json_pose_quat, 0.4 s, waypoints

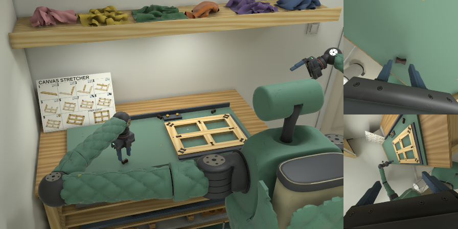R 631 -419 361, 3 86 -50, -10 -50 -86, 110. L 581 504 70, 0 0 -100, 53 -85 0, 44. Base. Camera -743 615 1168, 81 -22 -55, -25 -97 0
{"right": {"position": [0.631, -0.419, 0.361], "rotation": [0.498, -0.866, 0.053, 0.011], "gripper": 0.110}, "left": {"position": [0.581, 0.504, 0.070], "rotation": [0.001, -0.962, -0.273, -0.001], "gripper": 0.044}, "base": [0.000, 0.000, 0.000]}

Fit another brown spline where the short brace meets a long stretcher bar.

{"left": {"position": [0.581, 0.505, 0.051], "rotation": [0.001, -0.962, -0.273, -0.002]}}
